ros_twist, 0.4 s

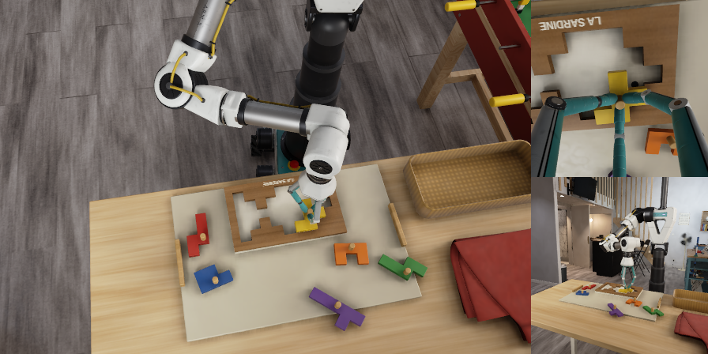R 467 -63 63, 1 0 -100, 42 91 0, 8, tips 0 -10 199, 9 5 199, -9 5 199. Base. Camera 960 -214 1199, -46 3 -89, 1 100 3

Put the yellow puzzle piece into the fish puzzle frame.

twist: {linear: {x: -0.003, y: -0.004, z: -0.011}, angular: {x: 0.04, y: -0.03, z: -0.01}}
gripper: {position: 0.014}
thumb: {thumb_x: 0.000, thumb_y: 0.000, thumb_z: 0.000}
index: {index_x: 0.000, index_y: 0.000, index_z: 0.000}
middle: {middle_x: 0.000, middle_y: 0.000, middle_z: 0.000}
cmd_vel: {linear: {x: 0.000, y: 0.000}, angular: {z: 0.000}}
